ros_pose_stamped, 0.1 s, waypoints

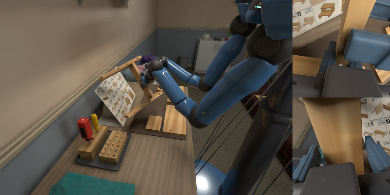R 595 -110 304, 49 85 -21, 64 -51 -57, 86. L 558 -93 252, 47 -47 -75, -48 -85 23, 22. Base. Camera 254 707 681, 29 -80 -52, -94 -34 0
right_pose: {position: {x: 0.5950, y: -0.1099, z: 0.3038}, orientation: {x: -0.761, y: -0.164, z: -0.421, w: 0.465}}
right_gripper: {position: 0.0856}
left_pose: {position: {x: 0.5584, y: -0.0935, z: 0.2516}, orientation: {x: 0.914, y: -0.203, z: 0.297, w: 0.189}}
left_gripper: {position: 0.0219}
base: {forward: 0.0000, left: 0.0000, turn_left: 0.000}

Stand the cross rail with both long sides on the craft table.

right_pose: {position: {x: 0.5942, y: -0.1098, z: 0.3248}, orientation: {x: -0.761, y: -0.164, z: -0.422, w: 0.465}}
left_pose: {position: {x: 0.5575, y: -0.0936, z: 0.2749}, orientation: {x: 0.912, y: -0.200, z: 0.305, w: 0.188}}
left_gripper: {position: 0.0000}
base: {forward: 0.0000, left: 0.0003, turn_left: 0.000}
